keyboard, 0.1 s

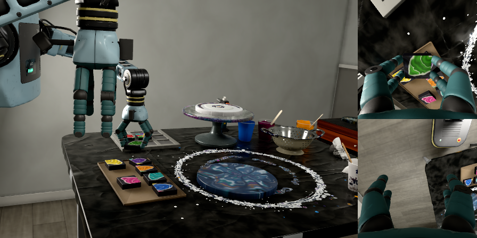R -121 132 547, 0 100 0, -14 0 99, 112, tips 19 -66 131, 19 66 131, -19 66 131, -19 -66 131. L -132 368 1180, 1 100 -1, 98 -1 -18, 51, tips 19 33 130, 19 -34 131, -19 -34 131, -19 34 131. Base. Camera 440, 1 23 97, 100 -6 0

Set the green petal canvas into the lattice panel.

L> a5 f1 w29 q6 x15
